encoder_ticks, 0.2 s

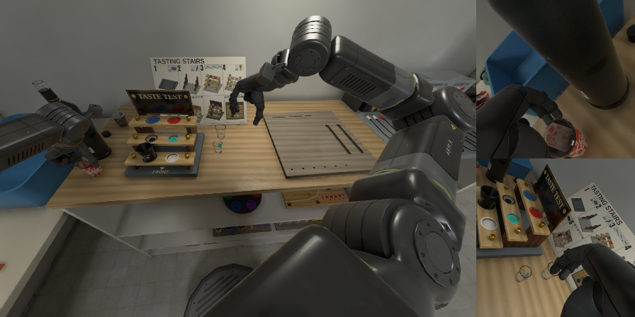R joints 119 82 -90 127 87 -73 33, 400 -301 234, 8 2 -100, 96 26 9, 61, tips 14 9 124, 24 85 126, 6 85 125, -10 40 66, -21 39 60. L joints 100 14 -113 57 70 -77 94, 670 178 60, 0 0 -100, -69 -72 0, 50, tips 15 -13 125, 24 -79 126, 6 -78 126, -10 -40 66, -22 -39 59. Torso joints 286. Base. Head -34 46. Camera 81 -47 495, 54 -39 -74, -57 -82 3
3406,2978,1028,3489,3041,1215,2423,61,14,9,124,24,85,126,6,85,125,-10,40,66,-21,39,60,3185,2213,767,2697,2840,1177,3122,50,15,-13,125,24,-79,126,6,-78,126,-10,-40,66,-22,-39,59,286,0,0,2048,1656,2570

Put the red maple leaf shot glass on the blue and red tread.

3406,2978,1028,3489,3041,1215,2423,62,15,8,124,24,85,126,6,85,125,-10,40,66,-21,39,59,3185,2213,767,2697,2840,1177,3122,43,15,-17,125,24,-74,126,6,-73,126,-10,-40,66,-21,-40,59,286,0,0,2048,1657,2570
